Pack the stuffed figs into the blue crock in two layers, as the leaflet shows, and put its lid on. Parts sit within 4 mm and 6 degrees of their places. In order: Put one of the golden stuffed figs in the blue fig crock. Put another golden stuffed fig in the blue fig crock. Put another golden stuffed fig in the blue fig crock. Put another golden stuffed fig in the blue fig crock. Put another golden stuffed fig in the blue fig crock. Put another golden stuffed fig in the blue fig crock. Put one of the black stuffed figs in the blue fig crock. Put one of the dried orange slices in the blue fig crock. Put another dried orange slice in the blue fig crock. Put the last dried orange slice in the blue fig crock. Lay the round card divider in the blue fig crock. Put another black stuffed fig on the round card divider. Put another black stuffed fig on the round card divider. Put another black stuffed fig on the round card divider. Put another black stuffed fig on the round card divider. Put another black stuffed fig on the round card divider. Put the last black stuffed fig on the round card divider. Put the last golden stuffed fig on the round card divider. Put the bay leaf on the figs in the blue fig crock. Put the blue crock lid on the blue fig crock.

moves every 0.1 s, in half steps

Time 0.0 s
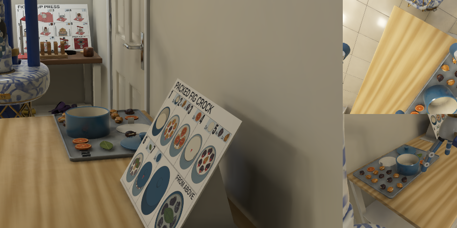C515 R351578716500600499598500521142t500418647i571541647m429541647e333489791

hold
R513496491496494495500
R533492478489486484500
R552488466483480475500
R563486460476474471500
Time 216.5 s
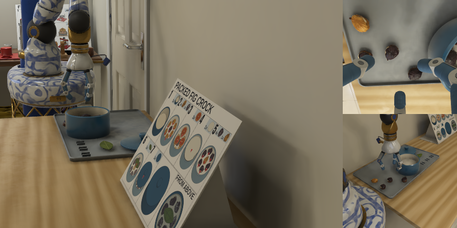C515 R425617727500600500473500404061t500454647i530517647m470517647e412497782

R482500554500486500500t500512500i495497500m505497500
R482500554500486500500t500513499i495497499m505497499
R482502554502486501500t500513499
R485504551502486501500t500501499i496498499m504498499
R488512543500488500500t500501500i499499500m501499500
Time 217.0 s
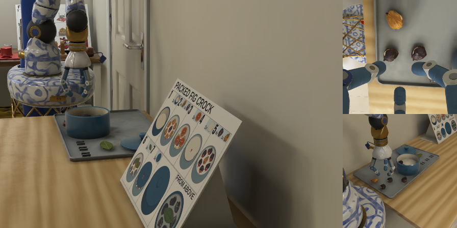C515 R421618741500600499486499401041t500468646i523513646m477513646e403492789

R491522533500492500500t500501500
R494526518502496501500m501500500
R497522508t500501500m500501500
R499512502i499500500m501500500
Rt500501500i498499500m501499500
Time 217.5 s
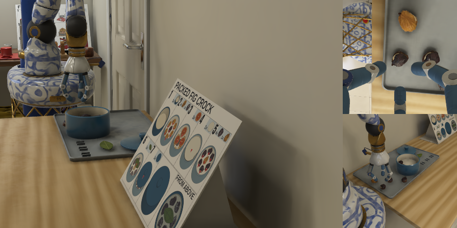C515 R419623744499600500489500401040t500470646i523513646m477514646e405493788

Rt500502500i500501500m499500500
Rt500501500i499499500m501499500
R500502500t500501500i501501500m499500500
R501518498501498498500i499499500m501499500
R503536500501496498500t500502500i501501500m499501500
R503546500500496500500
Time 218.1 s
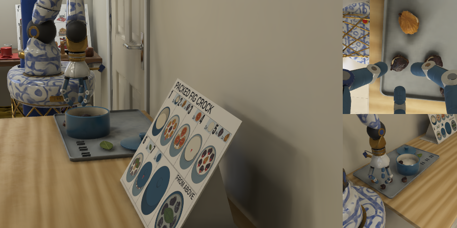C515 R420628744500600500491500400037t500472646i523513646m477513646e408495785

R502546501
R500542500500498500500
R500534500e520518473
R500520500e512512484
Re502504494
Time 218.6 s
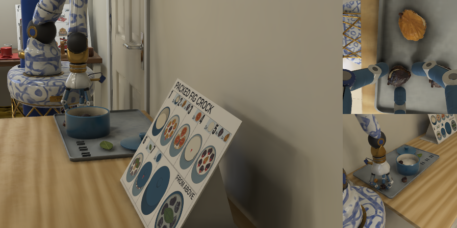C515 R420637744499600500492500400038t500474646i523514646m477514646e414500777

hold
hold
Rt500504500i496497500m504498500
hold
Rt500504500m504498500
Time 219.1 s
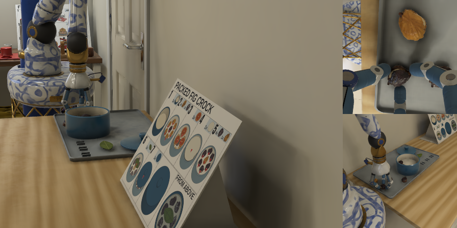C515 R420637744500600500492500400031t500477646i520512646m480512646e414500777

Rt500504500i496498500m504497500
Rt500504500i496498500m504497500
Rt500504500i496498500m504497500
Rt500501499i498499499m502499499
Rt500504498i495497497m506496497
hold
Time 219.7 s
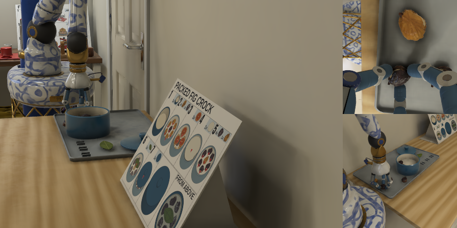C515 R420637744500600500492500400025t500480646i518510646m482511647e414500777

hold
R500474500m505497498
R500446500
R500420500498500499500
R502410494500504500500
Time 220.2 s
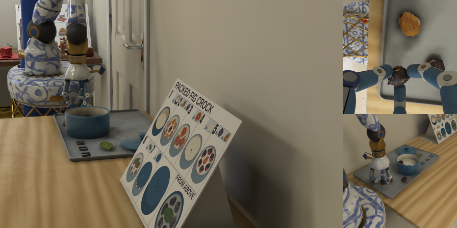C515 R420627744500600500492500400024t500480646i517510646m482510646e408495785

R507422473500520500500
R515446446499538502500
R522472427500552503500
R526492417502558501500e569532471
R526500415500562500500
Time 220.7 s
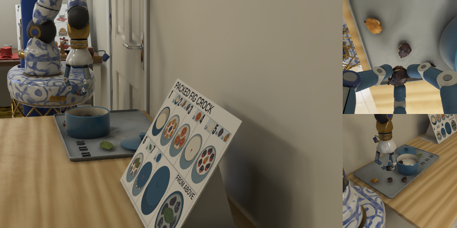C515 R424614733500600500463500407024t500480646i517510646m482510646e410495787

R524502413497562500500
R523500415497562500500
R526500415498560499500
R526500415498560499500
R525502416498560499500
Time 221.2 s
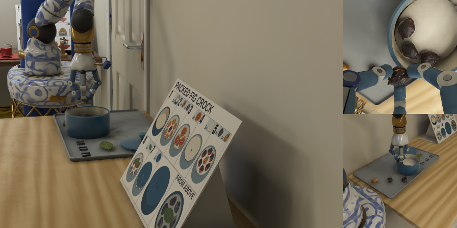C515 R431614708500600500415500447024t500480646i517510646m482510646e425508775

R524508421498558499500
R521518428498552499500
R511532456498532499500
R503540482497512500500
R501528498t500503499i497498499m504498498
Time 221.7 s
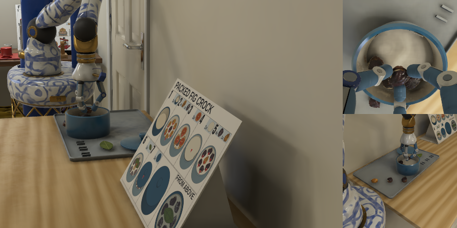C515 R436621693500600500402500481024t500480646i517510646m482510646e432520765

R500510500498500499500i498498499
R499500502e505502504
hold
Rm503498499
R498502499
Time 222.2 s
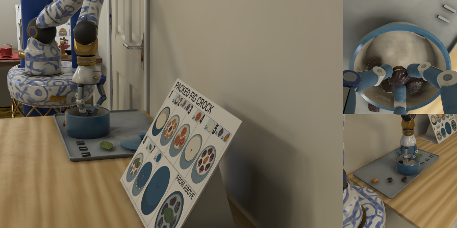C515 R436622693500600500402500481025t500480646i518510646m483510646e433521765

R498516499
R498530499t500502499i498499499m502498499
R498530499
R498522499t500501499m501499499
R500512500i499500500
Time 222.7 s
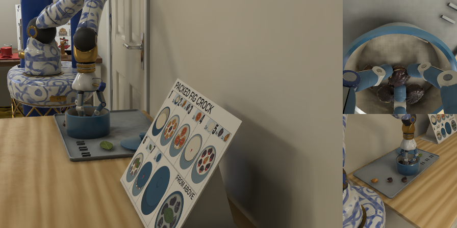C515 R435628693500600500402500481025t500479646i518510646m482511646e434524763

Rt500501500
hold
hold
Rm501499500
Rt500500499i500499500m500499500
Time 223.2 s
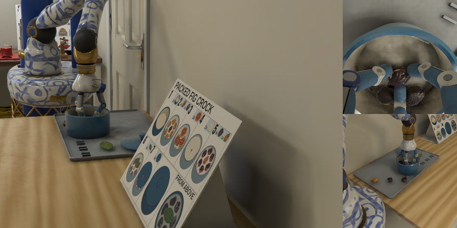C515 R435628693500600500402500481026t500479646i518510646m482511646e434524763

Rt500499500i501500500m499500500
Rt500498500i502501500m499501500
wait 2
Rm499500500
Rt500499500
R499492502m499500500
R500480500
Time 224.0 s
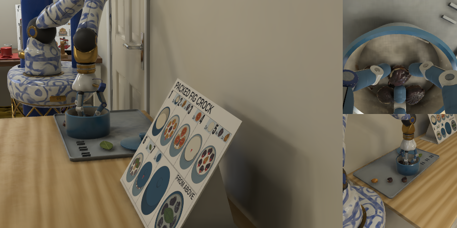C515 R435627693500600500402500481031t500477646i520511647m480512646e434524763

R500470500500508500500i500501500
R500470500500522500500
R500476500500532500500
R500482500500538500500
R500488500500532500500
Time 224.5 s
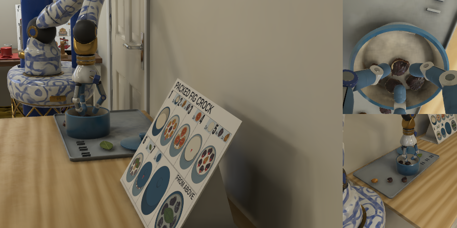C515 R436621693500600500400500505031t500476646i520512647m480512646e434522765

R500494500500516500500
hold
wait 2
Rt500503502i499500502m501499502
Rt500526499i497500504m500500506
Rt500546491i494500507m504497508
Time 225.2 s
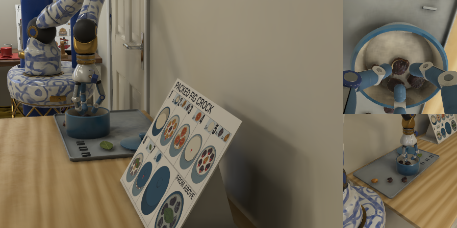C515 R435621693500600500400500509027t500483648i520512649m479512649e434522766

Rt500550482i493500506m501499507
Rt500530486m505496502
hold
Rt500505496m504497500
Rt500504497i498499500m503499500
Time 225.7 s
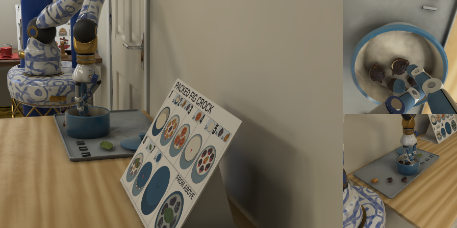C515 R435621693500600500400500509030t500531632i513513655m483509655e434522766

R497502500m502499500
R490516503i500500501
R485530506502500501500
R496526505
R513516500
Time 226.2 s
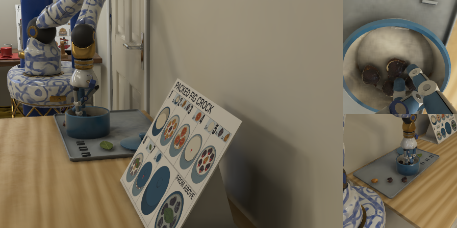C515 R434625694500600500400500509030t500534630i514513656m485508655e434523765

R522506494500494500500
R523502492500490500500
R523500492498492499500
R525500493
R525498493500498500500
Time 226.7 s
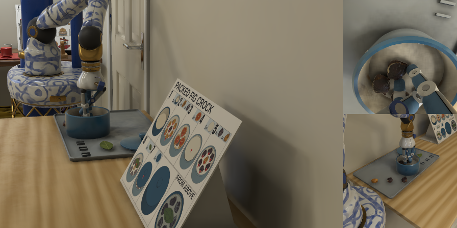C515 R440626692500600500400500504030t500534630i513513656m485508655e436526764

R519500494
R511500496
R503500500
hold
hold
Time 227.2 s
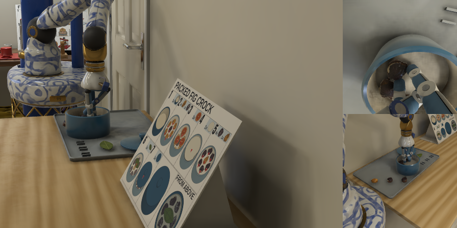C515 R443626691500600500400500503030t500534630i513513656m485508655e437527763

hold
R503498500
R507498498
R508500499500502500500
R508500499
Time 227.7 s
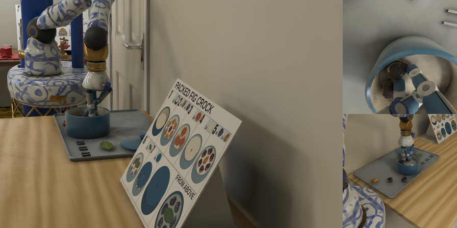C515 R444626691500600500400500504030t500534630i513513656m485508655e437527763

hold
R500496500
R486478502
R474458505e489474514
R460452510e484466518
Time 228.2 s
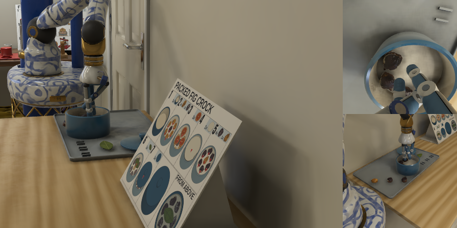C515 R441620692500600500400500504030t500534630i513513656m485508655e436525765

R455460514e481466516
R468476509
hold
hold
R500500500
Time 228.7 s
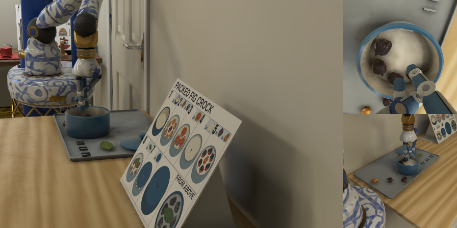C515 R436616693500600500400500504030t500534630i513513656m485508655e433520767

Rt500499501m499500500
Rt500485512i509504501m491505502
Rt500454524i528514500m473516501
Rt500424524i546523496m456526496
Rt500404506i548524490m455527490
Rt500429496i534517490m467520490
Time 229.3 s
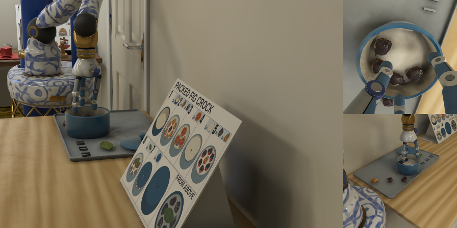C515 R436616693500600500400500504090t500464658i553532654m447530654e433520767

Rt500459491
Rt500480491
Rt500491495
R499500502500496500500t500498497i499499499m501499499
R495500504500476500500t500508499i494496499m507496499
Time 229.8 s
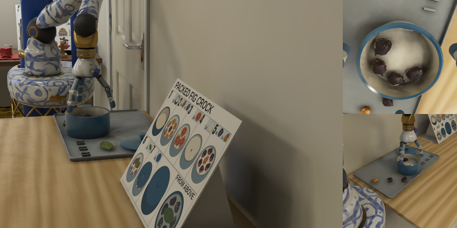C515 R436616693500600500400500503142t500419647i570540647m430540647e433520767

R492498507500454500500t500513500i490494499m509495499
R489498512501432498500t500512500i490494499m509495499
R485500514500416500500t500508500i490494500m510494500
R484500515500410500500t500505500i489494500m510494500
R485498516500408500500t500504500i489493500m511494500e473474500
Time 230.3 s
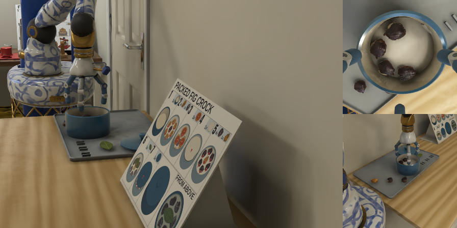C515 R432616696500600500418500443111t500435647i554531646m445532647e426513767

R485498516501408498500t500505500i489494500m510494500e473476500
R484500515500408500500t500507500i489494500m510494500
R484500515500408500500t500508500i489494500m510494500
R486498515500408500500t500509500i489494500m510494500
R486498515502408501500t500509500i490494500m510494500
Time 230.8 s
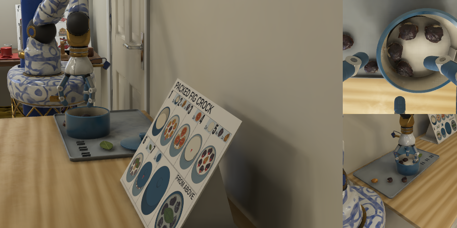C515 R428616701500600499489499401080t500445647i538522646m460523647e418507767

R484500515502406501500t500509500i490494500m510494500
R484500515503406500500t500510500i490494500m511494500
R485500516501408498500t500512500i492495500m510494500
R485498516500408500500t500512500i496498500m505498500
R485498516500408500500t500512500i497498500m504498500e475488504
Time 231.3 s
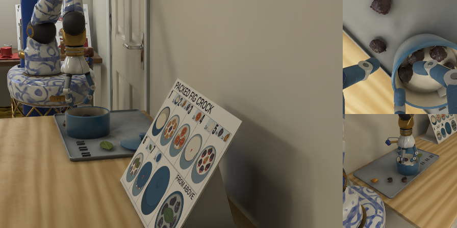C515 R425616704500600500562500422050t500460647i525515646m474515647e408502766

R485500516500408500500t500506500i499500500m501499500
R485500516500408500500t500500499i497498500m504498500
R484500515500406500500t500502500i499500500m501499500
R485500514502408501500t500502500i499499500m502499500
R485500514502408501500m501500499
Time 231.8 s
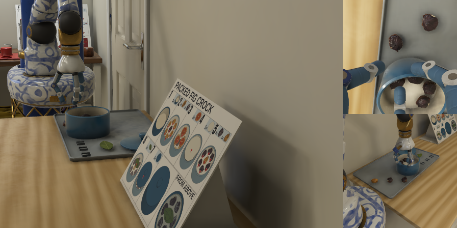C515 R420616709500600499600500504040t500469646i523513646m477513647e401499766

R485498516501408498500t500501500i501500500m499500500
R485498516501408498500t500501500i499499500m501499500
R484500515500408500500m501499500
R485508514500412500500t500502500i500501500m499500500
R488516513500422500500t500501500i499500500m501500500e489500494
